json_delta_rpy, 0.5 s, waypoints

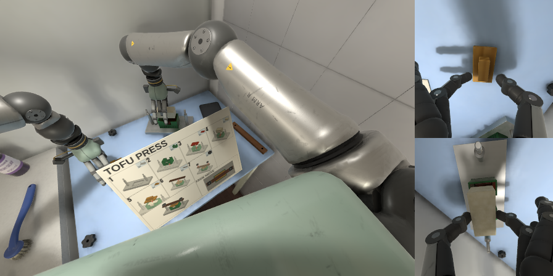R 665 15 128, -1 0 -100, -94 34 1, 38, tips 0 -30 145, 23 88 139, 0 27 146, -23 89 139. L 502 309 65, 0 0 -100, 96 28 0, 41, tips 0 30 145, 23 -102 129, 0 -28 146, -23 -102 129. Base. Camera 125 -21 608, 54 -18 -82, -32 -95 0

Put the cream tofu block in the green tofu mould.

{"right": {"position": {"x": -2.0, "y": -0.4, "z": -31.3}, "rotation": {"roll": -0.5, "pitch": 0.6, "yaw": 0.5}, "grip": 0.19, "thumb": {"thumb_x": 0.0, "thumb_y": 4.4, "thumb_z": -1.0}, "index": {"index_x": 0.0, "index_y": 0.1, "index_z": -0.1}, "middle": {"middle_x": 0.0, "middle_y": -5.6, "middle_z": -1.5}, "ring": {"ring_x": 0.0, "ring_y": 0.1, "ring_z": -0.1}}, "left": {"position": {"x": -0.5, "y": -0.8, "z": -30.8}, "thumb": {"thumb_x": 0.0, "thumb_y": -0.3, "thumb_z": 0.0}, "index": {"index_x": 0.0, "index_y": -0.7, "index_z": -0.5}, "middle": {"middle_x": 0.0, "middle_y": -0.4, "middle_z": 0.1}, "ring": {"ring_x": 0.0, "ring_y": -0.1, "ring_z": 0.0}}, "base": {"forward": 0.1, "left": -0.1, "turn_left": 0.0}}
